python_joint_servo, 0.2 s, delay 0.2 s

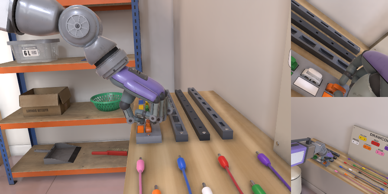R joints -16 71 58 -2 -36 10, 640 187 23, -4 6 -100, 99 16 -3, 0, tips 18 34 104, 18 62 105, 7 36 87, -9 31 78, -18 32 70. Torso joints 697. Base. Camera 740 -242 212, -22 94 -28, 98 21 -5
arm.servo_j([-0.283, 1.248, 0.058, -0.038, -0.631, 0.171])
arm.gripper.move(0.000)
arm.move_thumb(0.018, 0.034, 0.104)
arm.move_index(0.018, 0.062, 0.105)
arm.move_middle(0.007, 0.036, 0.087)
arm.move_ring(-0.009, 0.031, 0.078)
arm.move_little(-0.018, 0.032, 0.070)
torso.move(0.697)
base.move(0.000, 0.000, 0.000)

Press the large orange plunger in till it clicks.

arm.servo_j([-0.288, 1.269, 0.051, -0.047, -0.634, 0.116])
arm.move_index(0.019, 0.062, 0.105)
arm.move_ring(-0.009, 0.030, 0.077)
arm.move_little(-0.018, 0.032, 0.071)
